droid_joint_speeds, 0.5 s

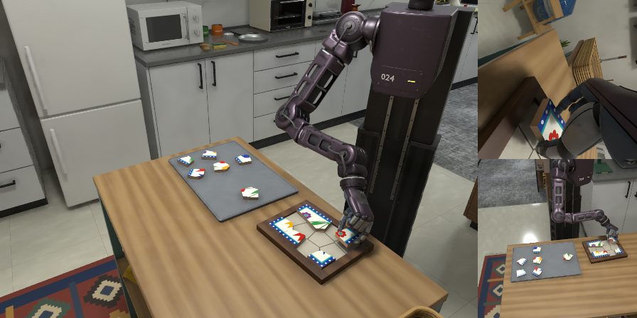R joints 27 25 -66 106 6 -57 0, 440 31 46, 43 -21 -88, 44 90 0, 27, tips 13 11 105, 13 64 105, 5 38 52, -8 35 47, -18 35 43. Torso joints 776. Base. Camera 1174 198 683, -71 -49 -50, -56 83 -2

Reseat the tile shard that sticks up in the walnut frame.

[-0.02, -0.01, 0.00, -0.08, -0.01, 0.10, 0.01, 0.85, 0.000, 0.000, 0.000, 0.000, 0.000, 0.000, 0.000, 0.000, 0.000, 0.000, 0.000, 0.000, 0.000, 0.000, 0.000, 0.000, 0.000, 0.000, 0.000]
